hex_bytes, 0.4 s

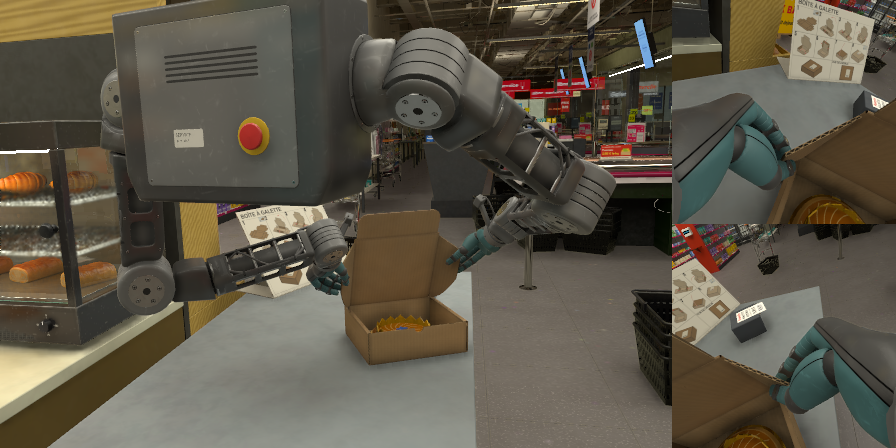R 276 340 1349, -73 66 20, 36 11 93, 2, tips 19 38 123, 19 53 125, 4 57 125, -12 57 121. L 2 363 1278, 53 68 50, 76 -13 -64, 1, tips 17 -40 122, 20 -55 124, 5 -59 126, -12 -56 120. Base. Camera 1344, -1 17 99, 100 4 0

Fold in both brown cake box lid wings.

7F78037FB81A7C876FE9B7EC6AF87D7F490985E7FC89582B7FD84E80C7F87DB7F47EA7CF89FE947E393687880372E83F7FF75682C7FF7BD801800800800
